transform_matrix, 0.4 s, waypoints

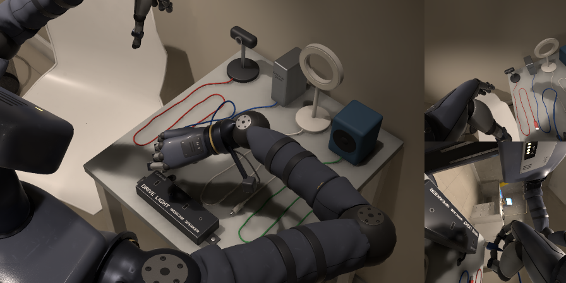R 424 -7 90, 22 65 -73, -81 53 24, 4, tips 18 33 107, 19 59 109, 6 45 62, -10 43 56, -22 42 50. L 546 59 337, 0 0 -100, -100 0 0, 96, tips 15 12 123, 21 -106 124, 4 -106 125, -13 -107 122, -28 -104 102. Camera -234 -465 1090, 57 30 -77, 43 -90 -2
right matrix: -0.545 -0.810 0.215 0.424 -0.537 0.534 0.653 -0.007 -0.644 0.240 -0.726 0.090; gripper: 0.004; thumb: 0.018 0.033 0.107; index: 0.019 0.059 0.109; middle: 0.006 0.045 0.062; ring: -0.010 0.043 0.056; little: -0.022 0.042 0.050
left matrix: 0.000 -1.000 -0.001 0.546 -1.000 0.000 0.000 0.059 0.000 0.001 -1.000 0.337; gripper: 0.096; thumb: 0.015 0.012 0.123; index: 0.021 -0.106 0.124; middle: 0.004 -0.106 0.125; ring: -0.013 -0.107 0.122; little: -0.028 -0.104 0.102

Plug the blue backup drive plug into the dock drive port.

right matrix: -0.209 -0.951 0.226 0.409 -0.519 0.304 0.799 0.005 -0.829 0.050 -0.557 0.080; gripper: 0.000; thumb: 0.020 0.055 0.093; index: 0.023 0.038 0.094; middle: 0.006 0.044 0.062; ring: -0.011 0.044 0.055; little: -0.021 0.041 0.050
left matrix: 0.000 -1.000 0.000 0.546 -1.000 0.000 0.000 0.059 0.000 0.000 -1.000 0.337
